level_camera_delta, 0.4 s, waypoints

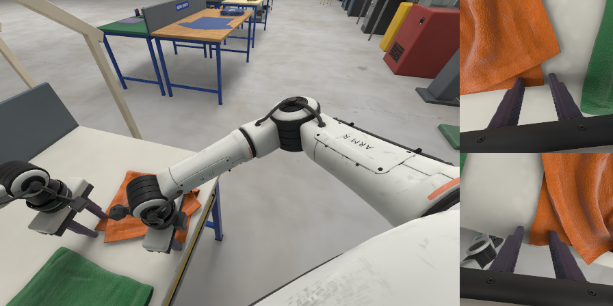R -143 547 200, 1 100 9, 10 -9 99, 45. L -397 548 236, 1 100 8, -12 9 -99, 43. Base. Head -24 46. Camera 1363, 0 72 70, 100 0 0

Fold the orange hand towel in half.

R501503507503501499481 L501503508505500499483 B500500500
